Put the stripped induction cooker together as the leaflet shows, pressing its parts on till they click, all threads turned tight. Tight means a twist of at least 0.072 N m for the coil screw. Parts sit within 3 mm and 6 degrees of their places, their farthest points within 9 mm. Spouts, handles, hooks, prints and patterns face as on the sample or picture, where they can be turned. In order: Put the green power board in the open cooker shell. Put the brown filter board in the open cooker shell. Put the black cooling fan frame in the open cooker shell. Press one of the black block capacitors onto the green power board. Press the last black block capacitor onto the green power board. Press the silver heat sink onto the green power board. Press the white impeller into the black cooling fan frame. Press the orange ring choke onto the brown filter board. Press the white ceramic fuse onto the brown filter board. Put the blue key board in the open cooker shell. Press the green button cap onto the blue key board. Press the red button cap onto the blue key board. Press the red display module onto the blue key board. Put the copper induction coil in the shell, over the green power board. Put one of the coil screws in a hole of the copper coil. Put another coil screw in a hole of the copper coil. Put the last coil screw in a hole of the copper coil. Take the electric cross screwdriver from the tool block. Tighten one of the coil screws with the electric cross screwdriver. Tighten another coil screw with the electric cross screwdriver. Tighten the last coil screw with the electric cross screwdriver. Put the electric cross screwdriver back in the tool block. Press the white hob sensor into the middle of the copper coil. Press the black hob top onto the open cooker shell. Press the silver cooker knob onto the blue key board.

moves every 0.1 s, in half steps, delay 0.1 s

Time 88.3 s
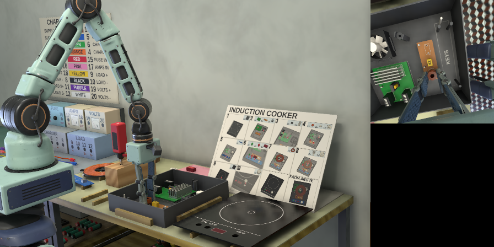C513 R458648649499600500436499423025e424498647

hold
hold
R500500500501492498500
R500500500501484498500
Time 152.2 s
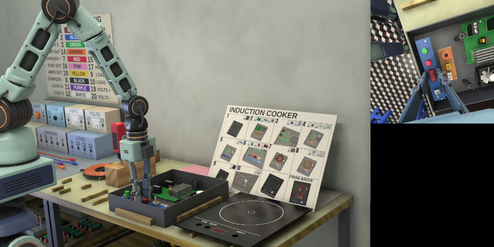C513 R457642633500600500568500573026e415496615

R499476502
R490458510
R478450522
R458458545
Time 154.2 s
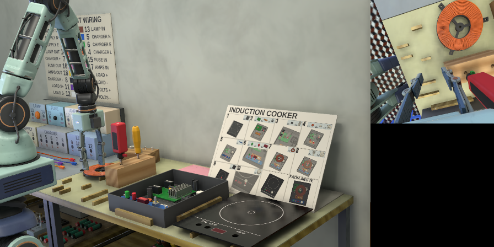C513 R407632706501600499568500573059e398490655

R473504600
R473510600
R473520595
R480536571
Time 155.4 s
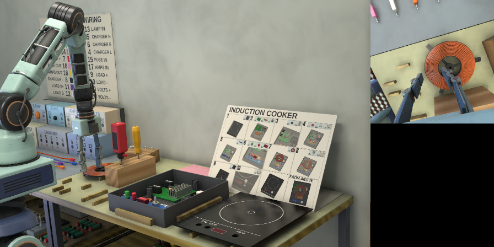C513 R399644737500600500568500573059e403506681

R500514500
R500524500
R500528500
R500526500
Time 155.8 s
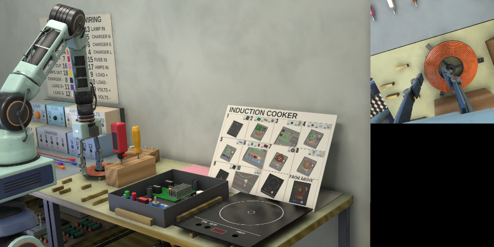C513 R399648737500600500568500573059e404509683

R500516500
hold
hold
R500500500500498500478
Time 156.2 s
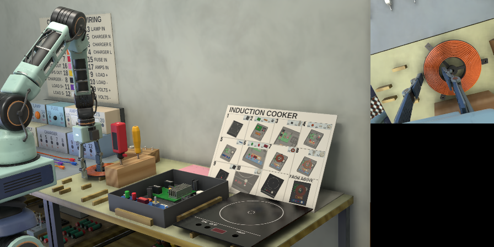C513 R399650737500600500568500573059e404510684

hold
hold
hold
hold
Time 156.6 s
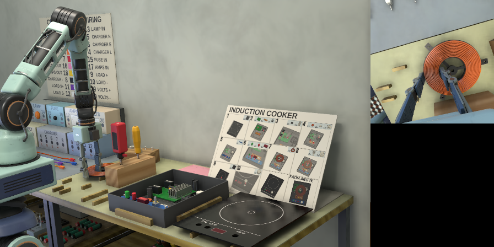C513 R399650737500600500568500574047e404510684

hold
hold
hold
R500490500
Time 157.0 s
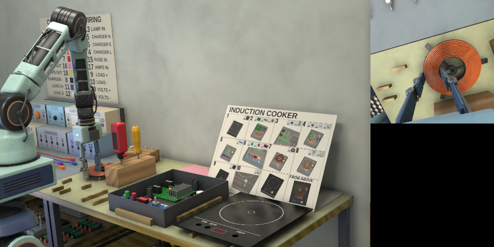C513 R399650737500600500568500574047e404510684

R500474500
R500448500
R496426495504504498500
R482416478504516498500
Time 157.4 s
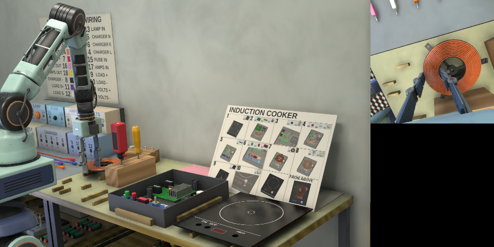C513 R398643736500600499568501573046e404507681

R467418461501532498500
R451444440500548500500
R439474426500560500500
R435490417500566500500
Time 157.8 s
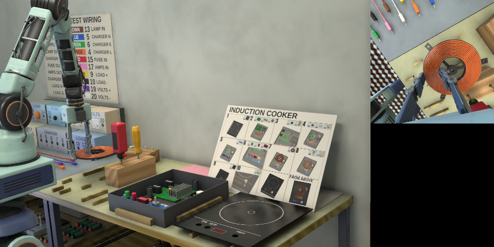C513 R388629724500600500589500546046e391492667

R437492416501566498500
R461494416501560498500
R488494415500552500500
R532494424
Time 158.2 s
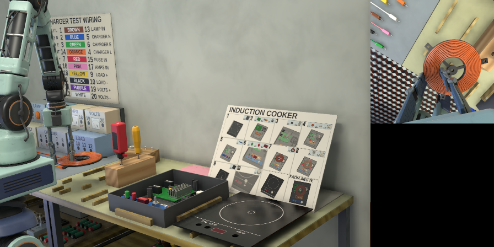C513 R379628708500600501600500506046e381486659

R568496433498502499500
R588498442497490498500
R596498449498488496500
R597496451499488497500
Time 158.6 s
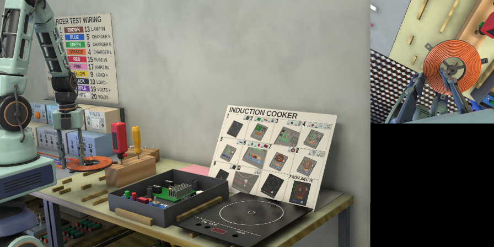C513 R394628694499600500600501503046e381483650

R598496450499488497500
R598498450498486495500
R598498450498482495500
R593496449499476497500
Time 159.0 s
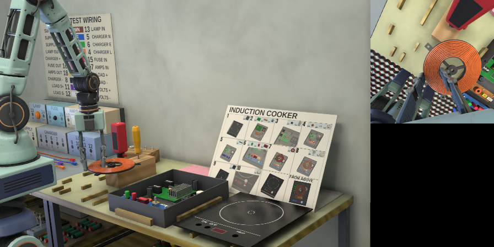C513 R417629682499600500599501515046e390484644

R593496449499470497500
R596496449498468495500
R594496448498468495500e540514470
R593496449500468496500
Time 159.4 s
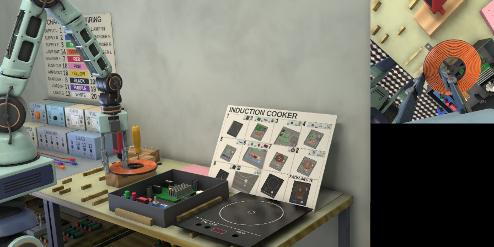C513 R435629672499600500594501535046e396486640

R594498448500468496500
R593498449500468496500
R591498448499468497500
R591502448499466497500
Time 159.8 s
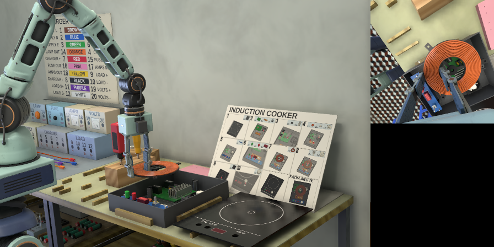C513 R455629660499600500582501557046e407490632

R587510453500466496500
R564530465500476496500
R534550480
R513546494502498497500
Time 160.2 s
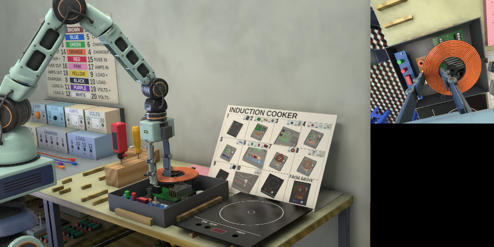C513 R472636651499600499569502573046e421499625

R503528502
R499512502
hold
hold
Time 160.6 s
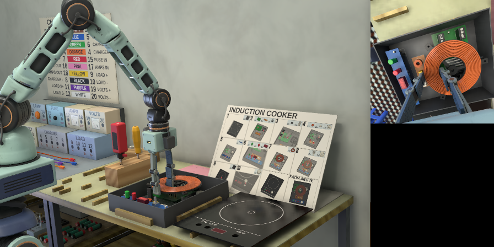C513 R472641651500600499568501573046e424502626

hold
hold
R500502500502500497500
R500508500
R500508500
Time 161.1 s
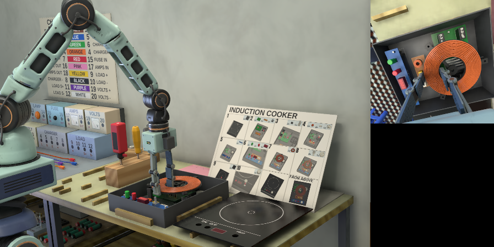C513 R472641651501600499569500573046e424502626

R500508500
R500506500
R497506501
R497506501
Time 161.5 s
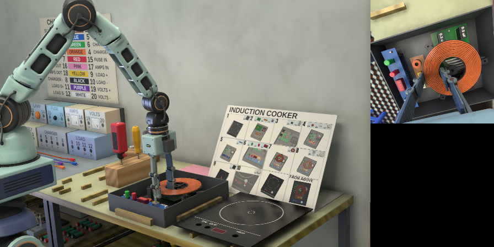C513 R472643651502600500568499573046e425502626

hold
hold
hold
R500500500
R502496501
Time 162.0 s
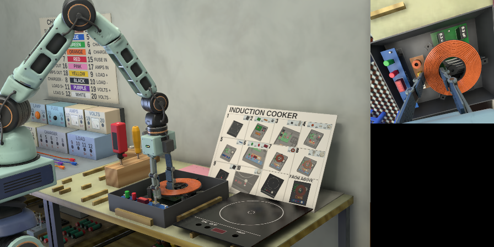C513 R472643651503600500569498573046e424502627

R503496499501498503500
R503496499
R498496499
R496496500501502498500
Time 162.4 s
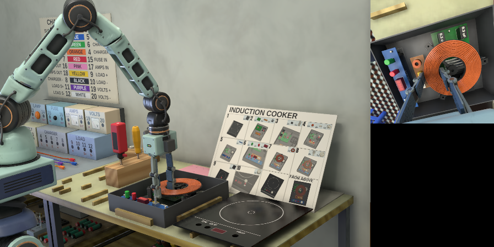C513 R472643651501600500568500573046e425503626

R496496500503504499500
R497496501
R497498501
hold
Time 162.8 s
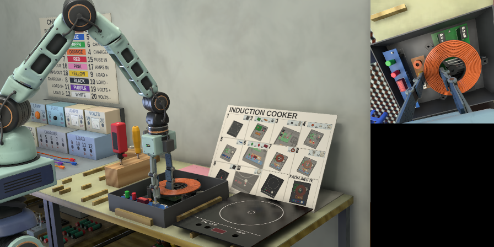C513 R472643651500600500569500572046e425502626

R502500501
R504500500503498499500
R504502500
R502504501
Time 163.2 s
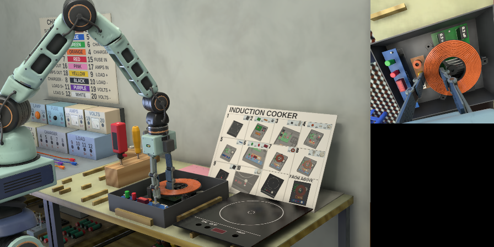C513 R472644651500600500569500573046e425503626

R500502500
hold
hold
R500502500498500496510
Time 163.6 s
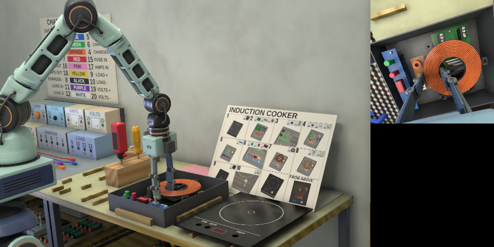C513 R472644651500600501569499573046e426503625

R500502500498500496509
hold
hold
hold
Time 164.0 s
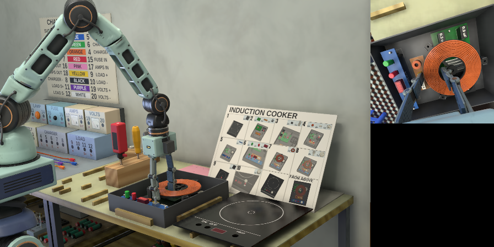C513 R472644651501600500569499573056e425503626

hold
R500488500
R499474502
R500456516
R502446538500502500500
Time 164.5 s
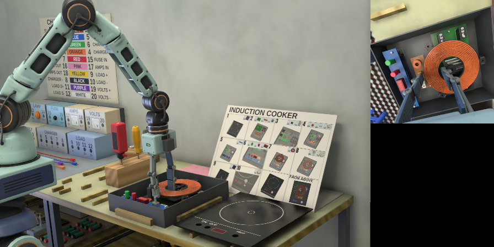C513 R472640651501600500569499573056e422500626

R503454571502514501500
R502472598503526502463
R503488608504528500500
R503494612503526499500
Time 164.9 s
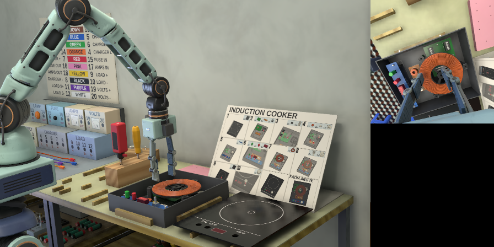C513 R473632668501600501578498563048e420499635

R502498609503524499500
R503498612504524500500
R500498610504524500500
R497498611504524500500
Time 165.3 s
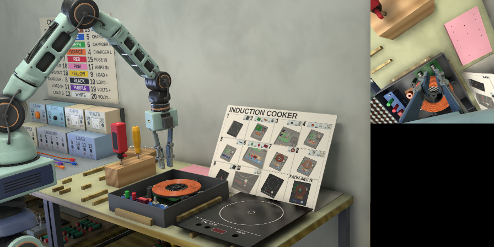C513 R473631689501600503587497550019e422502645

R492498608504524500500
R487498608504524500500
R482496609504524500500
R478498607504524500500
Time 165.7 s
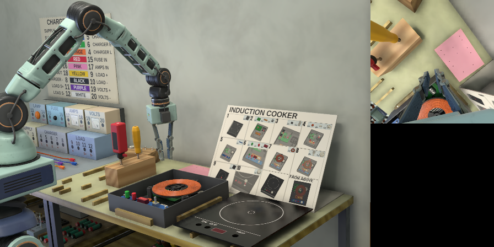C513 R472631713501600505594497533019e423507658

R475498605504524500500
R469498607504524500500
R464498604504524500500
R460496604504524500500
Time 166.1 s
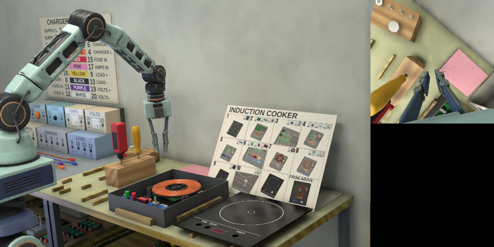C513 R466630736502600507599497515019e421513672

R459496601504524500500
R457498600504522500500
R456500602506524501500
R459500596505524503500
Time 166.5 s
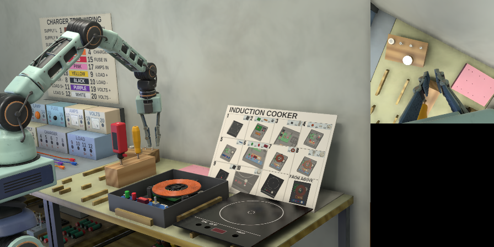C513 R457630759502600509600498496019e415520685

R463504589503524502500
R467510578504520500500
R478514552
R487514527502504501500
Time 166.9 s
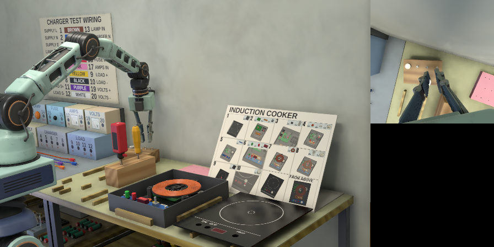C513 R449631778503599511598500479019e410531697

R496510511
hold
hold
hold
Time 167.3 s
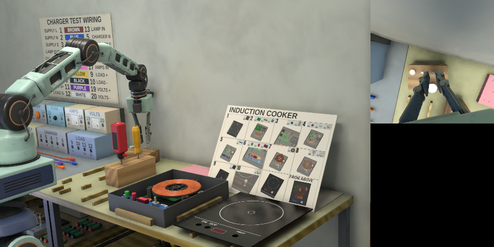C513 R447633782503599512597500477019e409534699

R501510498
R500522500
R500528500
R500524500
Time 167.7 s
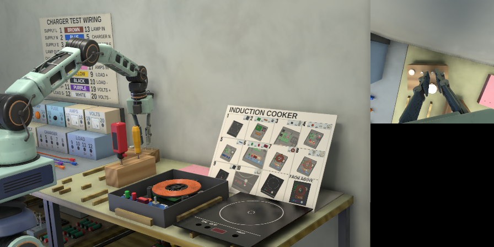C513 R447636782503599512597500477019e410536700

R500514500
R500504500
hold
R500500500500500500481
hold
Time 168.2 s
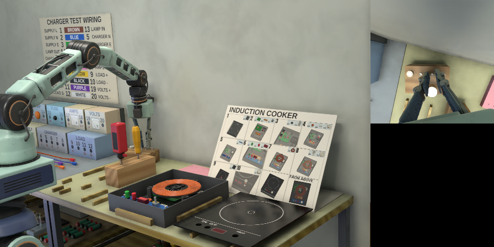C513 R447638782503599512597500477019e410537700

R500500500
hold
hold
hold
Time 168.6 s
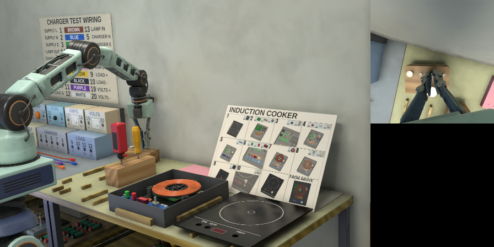C513 R447638782503599512597500477008e410537700

hold
hold
R500488500
R502476497
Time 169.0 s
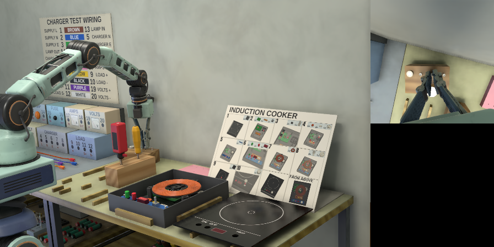C513 R447638782503599512597500477007e410537700

R507462479
R516458456500502500500
R526464430500508500500
R536480408499514502500
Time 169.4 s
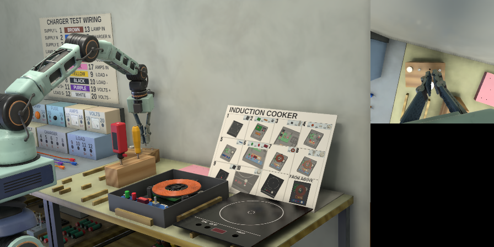C513 R449631777503599512597500477007e410529696

R539492398499516502500
R538498397497516501500
R535502398498514499500
R534502400498512499500
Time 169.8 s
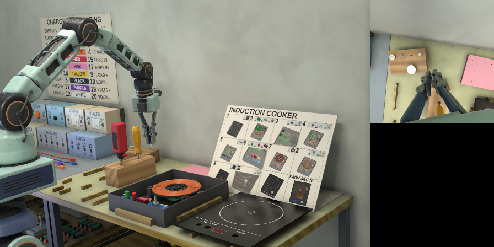C513 R457628754504599512594500465007e413513681

R531500398499514502500
R524500396499514502500
R518502395497514501500
R514502395497514501500
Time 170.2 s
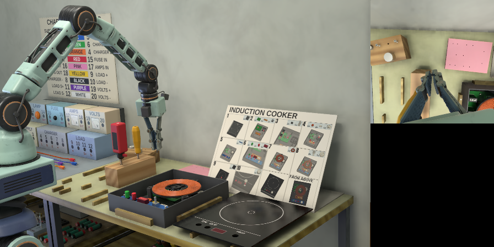C513 R463629734505599511590500457007e414507672

R509500395500514500500
R504500392500514500500
R497502392498514499500
R493502395497512501500
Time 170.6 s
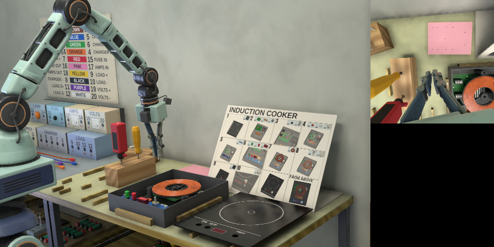C513 R465629711507599511585500448007e412500660

R488502392499512502500
R485502393499514502500
R484504394500516500500
R486508400500514500500
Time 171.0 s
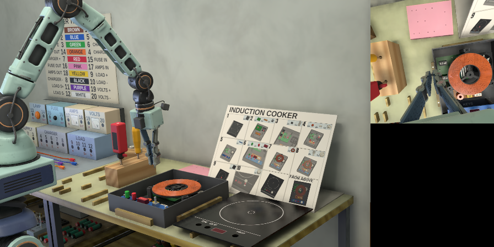C513 R462630687507599510579500439007e409494649

R489520411497512501500
R489532430497508501500
R493534459
R496526482500502500500
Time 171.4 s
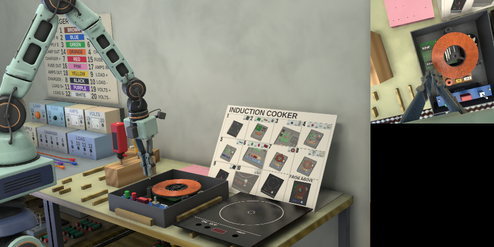C513 R459635667508599509574500432007e409492641

R500512496
R500504500
hold
R500500500
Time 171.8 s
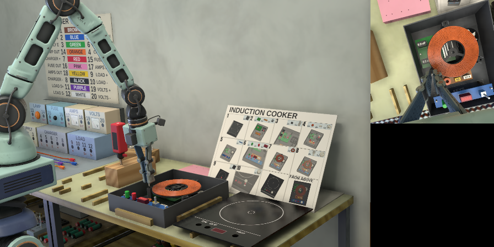C513 R459637666509599509573500432007e410493641

hold
R500502500
R500506500
R502510501
R502510501
R500510500
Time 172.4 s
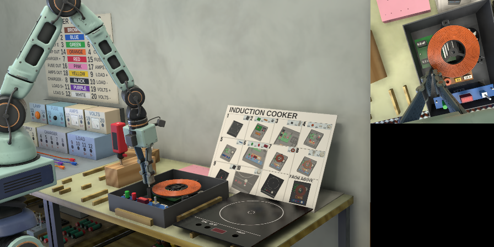C513 R459638666508599509573500432007e412494641

R500510500
hold
hold
hold
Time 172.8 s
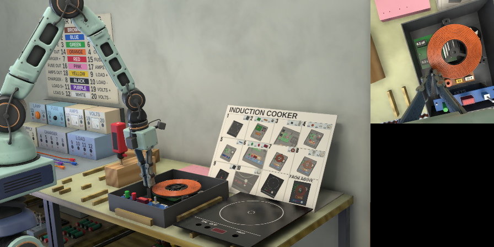C513 R459640666508599509573500432007e413495642

R500500500500500500510
hold
hold
hold
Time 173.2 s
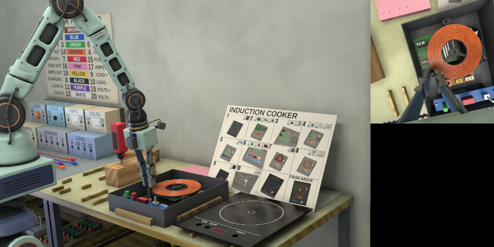C513 R459640666508599509573500432018e413495642

hold
hold
R500488500
R501476507
R506464531
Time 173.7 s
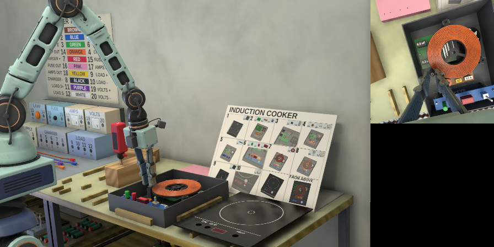C513 R459638666509599509573500432017e411493642

R513462558
R518472582
R522484600
R523492610
